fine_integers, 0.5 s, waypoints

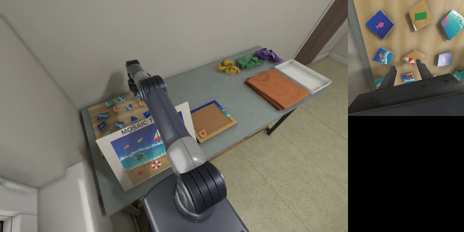R 739 -21 865, -2 6 -100, -95 -33 0, 55. Base. Head -29 53. Camera 8 117 1590, 53 -29 -80, -48 -88 0
73853,-2084,86483,-25259,18016,791,5545,0,0,0,-5035,9208

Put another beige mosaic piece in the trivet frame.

74629,11759,85983,-17512,25188,722,5545,19,19,-3,-5030,9204
